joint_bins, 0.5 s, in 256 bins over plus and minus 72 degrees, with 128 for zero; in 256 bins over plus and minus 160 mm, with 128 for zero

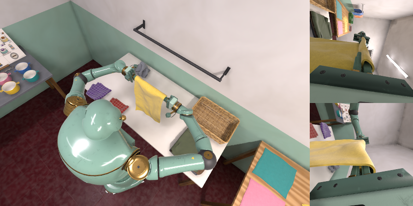R joints 101 49 -110 106 11 43 135, 449 -37 478, 0 100 0, -15 0 99, 4. L joints 55 55 -48 103 -46 62 172, 448 122 476, 0 -100 0, -13 0 99, 3. Torso joints 429. Base. Camera -21 -326 1288, 43 29 -86, 64 -77 6

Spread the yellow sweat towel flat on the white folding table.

128 123 119 123 135 133 149 12 159 136 78 123 165 122 129 0 128 128 128 128
